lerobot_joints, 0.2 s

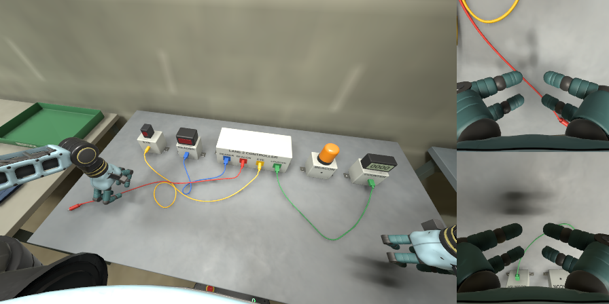R joints 63 108 -82 136 82 -72 -60, 284 -387 142, 0 0 -100, 0 100 0, 24, tips 19 -20 109, 19 20 109, -19 20 109, -19 -20 109. L joints 72 95 -101 108 85 -61 9, 337 455 56, -1 -5 -100, -100 9 0, 24, tips 19 20 109, 19 -20 109, -19 -20 109, -19 20 109. Torso joints 792. Base. Head 12 50. Camera 126 16 637, 62 13 -77, 20 -98 0
{"right_j1.pos": 63.4, "right_j2.pos": 108.4, "right_j3.pos": -82.5, "right_j4.pos": 136.3, "right_j5.pos": 82.5, "right_j6.pos": -71.7, "right_j7.pos": -60.5, "right_grip.pos": 21, "right_thumb_x.pos": 18.6, "right_thumb_y.pos": -19.9, "right_thumb_z.pos": 108.8, "right_index_x.pos": 18.6, "right_index_y.pos": 19.8, "right_index_z.pos": 108.7, "right_middle_x.pos": -18.6, "right_middle_y.pos": 20.0, "right_middle_z.pos": 108.9, "right_ring_x.pos": -18.6, "right_ring_y.pos": -19.8, "right_ring_z.pos": 109.0, "left_j1.pos": 71.8, "left_j2.pos": 94.7, "left_j3.pos": -101.1, "left_j4.pos": 108.4, "left_j5.pos": 84.9, "left_j6.pos": -61.4, "left_j7.pos": 8.9, "left_grip.pos": 21, "left_thumb_x.pos": 18.6, "left_thumb_y.pos": 20.1, "left_thumb_z.pos": 109.2, "left_index_x.pos": 18.6, "left_index_y.pos": -19.9, "left_index_z.pos": 108.9, "left_middle_x.pos": -18.6, "left_middle_y.pos": -19.6, "left_middle_z.pos": 109.0, "left_ring_x.pos": -18.6, "left_ring_y.pos": 19.9, "left_ring_z.pos": 109.2, "t1.pos": 792.1, "forward.pos": 0.0, "left.pos": 0.0, "turn_left.pos": 0.0, "pan.pos": 11.6, "tilt.pos": 50.4}

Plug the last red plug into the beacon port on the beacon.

{"right_j1.pos": 62.9, "right_j2.pos": 108.5, "right_j3.pos": -81.7, "right_j4.pos": 136.4, "right_j5.pos": 82.7, "right_j6.pos": -71.8, "right_j7.pos": -60.5, "right_grip.pos": 21, "right_thumb_x.pos": 18.6, "right_thumb_y.pos": -19.3, "right_thumb_z.pos": 108.3, "right_index_x.pos": 18.6, "right_index_y.pos": 19.9, "right_index_z.pos": 108.6, "right_middle_x.pos": -18.6, "right_middle_y.pos": 19.4, "right_middle_z.pos": 108.8, "right_ring_x.pos": -18.6, "right_ring_y.pos": -19.8, "right_ring_z.pos": 108.9, "left_j1.pos": 71.6, "left_j2.pos": 99.2, "left_j3.pos": -105.6, "left_j4.pos": 99.4, "left_j5.pos": 90.1, "left_j6.pos": -55.4, "left_j7.pos": 18.6, "left_grip.pos": 21, "left_thumb_x.pos": 18.6, "left_thumb_y.pos": 20.0, "left_thumb_z.pos": 109.3, "left_index_x.pos": 18.6, "left_index_y.pos": -20.3, "left_index_z.pos": 108.8, "left_middle_x.pos": -18.6, "left_middle_y.pos": -19.4, "left_middle_z.pos": 108.8, "left_ring_x.pos": -18.6, "left_ring_y.pos": 19.6, "left_ring_z.pos": 109.1, "t1.pos": 790.8, "forward.pos": 0.0, "left.pos": 0.0, "turn_left.pos": 0.0, "pan.pos": 11.5, "tilt.pos": 50.4}
